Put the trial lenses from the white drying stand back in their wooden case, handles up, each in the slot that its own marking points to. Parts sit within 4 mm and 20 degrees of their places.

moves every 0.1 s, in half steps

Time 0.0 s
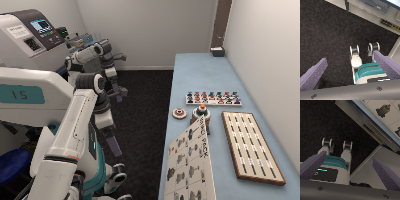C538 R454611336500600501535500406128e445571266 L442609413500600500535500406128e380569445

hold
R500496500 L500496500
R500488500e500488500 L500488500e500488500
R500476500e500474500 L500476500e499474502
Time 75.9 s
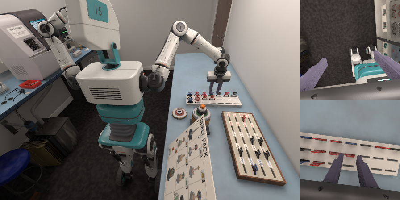C538 R598651450503598518599500483036e535545459 L414565500500600500598500480128e354526464

hold
R500500500
hold
R500502500
R500516500
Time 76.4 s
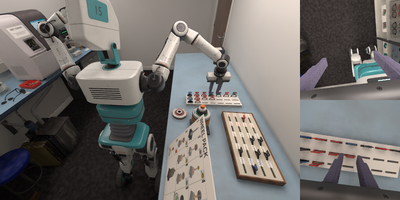C538 R598652451503598519599500484036e536545459 L414565500500600500598500480128e354526464

R500532500e516506494
R501532498e516508494
R500524500500500500464
R500514500
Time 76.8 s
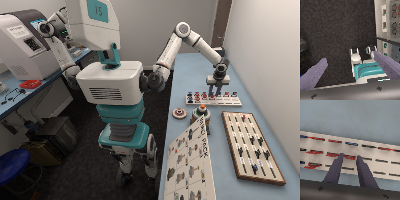C538 R598658450503598519599500484036e539547459 L414565500500600500598500480128e354526464

hold
hold
R500498500
R500480500
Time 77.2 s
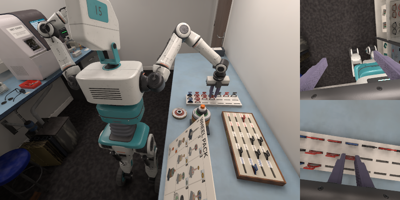C538 R598658450503598519599500484025e539547459 L414565500500600500598500480128e354526464

R500454500
R500436500500506500500
R501428498500514500500
R502432487500524500500
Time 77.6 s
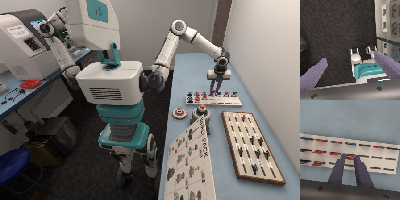C538 R598646450504598519598500478025e533543459 L414565500500600500598500480128e354526464

R504440473500536500500
R507456452500546500500e487486494
R509470435500552500500
R512482426502556501500
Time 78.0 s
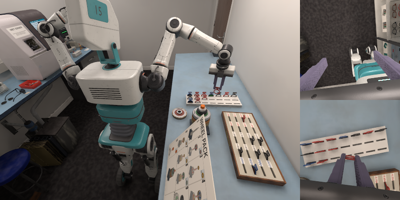C538 R599635440511598516585500447025e529540459 L414565500500600500598500480128e354526464

R512488424500558500500
R512492424499558502500
R512496424500560500500
R512500424498560499500
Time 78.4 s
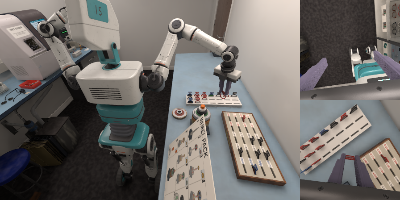C538 R602633423516598511553501415025e534542458 L414565500500600500598500480128e354526465

R511504423498558499500e528514493
R510508425500556500500
R511512427500554500500
R511522436499548502500
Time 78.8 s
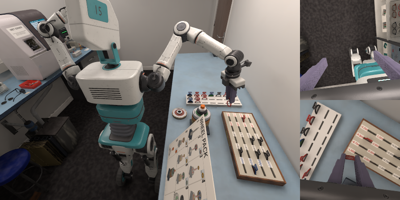C538 R605635406519598503511500401025e541546456 L414565500500600500598500480128e354526465

R509534449500544500500
R506544465498538499500
R502552483498530499500
R500550496500518500500
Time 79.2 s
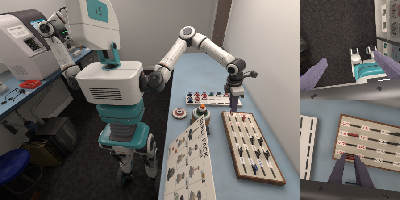C538 R606644398519598497482500402025e548553456 L414565500500600500598500480128e354526464

R501542498500508500500
R500526500
hold
hold
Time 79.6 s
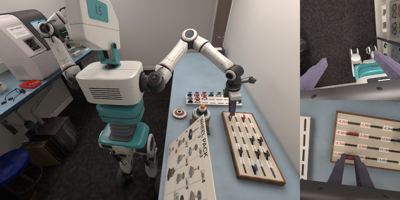C538 R606650398519598496478500402025e550555456 L414565500500600500598500480128e354526464

hold
R500500500
R501504498
R503508499e503496493
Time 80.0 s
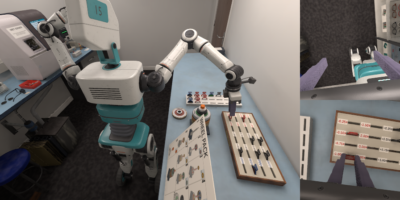C538 R606651398519598496479500402025e550556456 L414565500500600500598500480128e354526465

R502510501
R500510500
R498510499
R500510500
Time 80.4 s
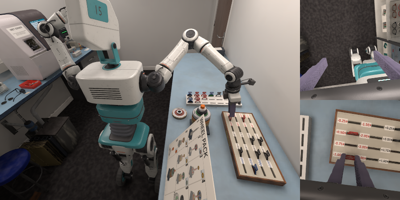C538 R606653398519598496479500402025e551555455 L414565500500600500598500480128e354526465

R500512500
R500512500
R500510500
R500510500
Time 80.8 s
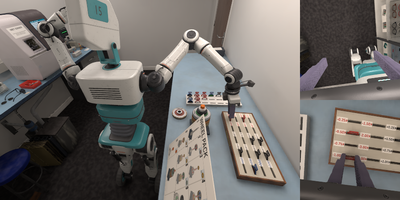C538 R606656398519598496479500402025e552556454 L414565500500600500598500480128e354526465

R500512500
R500510500
R500506500
hold
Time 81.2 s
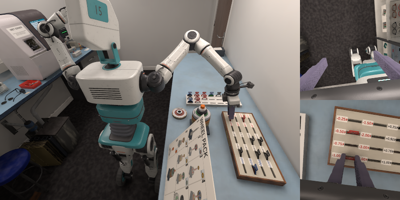C538 R606657398519598496479500402025e552557454 L414565500500600500598500480128e354526465

hold
R500500500500500500511
hold
hold
hold
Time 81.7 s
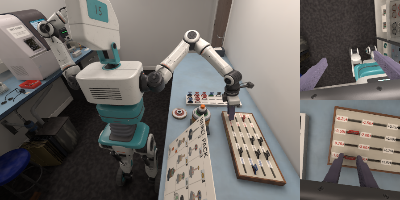C538 R606657398519598496479500402036e552557454 L414565500500600500598500480128e354526465

hold
R502484501
R502460501500498500500
R498442508502488501500
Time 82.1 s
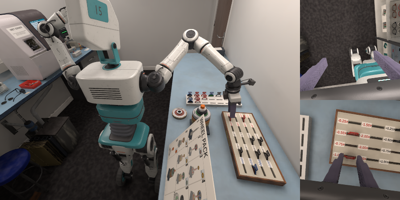C538 R606651398519598496480500402036e551556455 L414565500500600500598500480128e354526465

R494438517504474502500
R489444532503464504500
R484456552503458504500
R482468569503452504500
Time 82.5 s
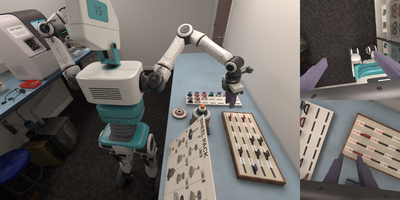C538 R603640408517599504509502400036e544549456 L414565500500600500598500480128e354526464

R480478579502446505500e457470510
R479488581501444503500
R478496578502444501500
R475502575502444501500
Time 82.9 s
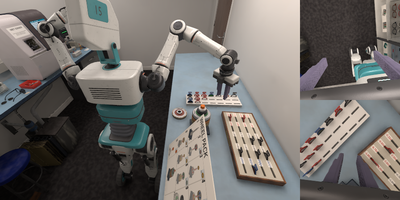C538 R598638425512599511551503414036e535544459 L414565500500600500598500480128e354526464

R474508572501444498500
R469510569502444496500
R464512569502444496500e464482505
R466514566501448498500e468484502
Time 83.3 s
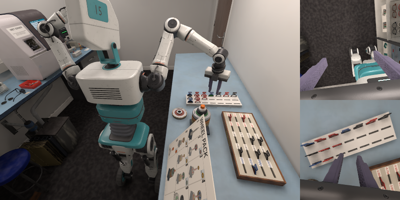C538 R591640441508598516582502443036e527540461 L414565500500600500598500480128e354526464

R469516560501452498500
R473524551501456498500
R477534542501460498500
R487542527501466498500
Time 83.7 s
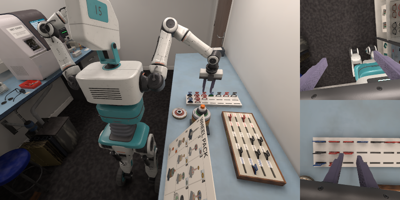C538 R586647452504598518596501473036e523540462 L414565500500600500598500480128e354526465

R493542514501474498500
R497530505501482498500
hold
hold
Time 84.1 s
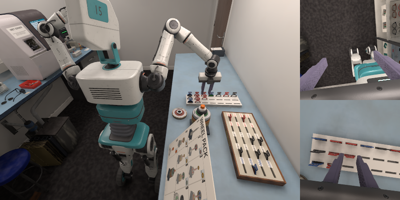C538 R585652453503598519599500484036e526541462 L414565500500600500598500480128e354526465

R500500500
hold
R500504500
R500520500
R500532500
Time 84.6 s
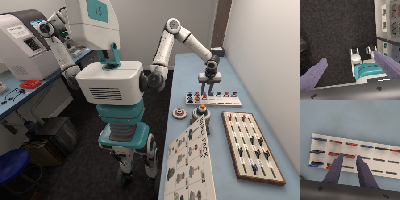C538 R585654453503598519599500484036e527542462 L414565500500600500598500480128e354526465

R501530498
R500522500500500500464
R500510500
hold
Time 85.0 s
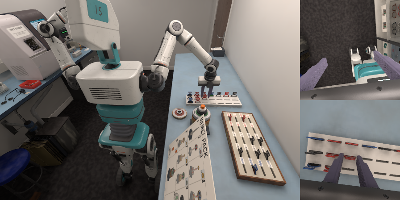C538 R585659453503598519599500484036e530544462 L414565500500600500598500480128e354526464

R500500500
hold
hold
hold
hold
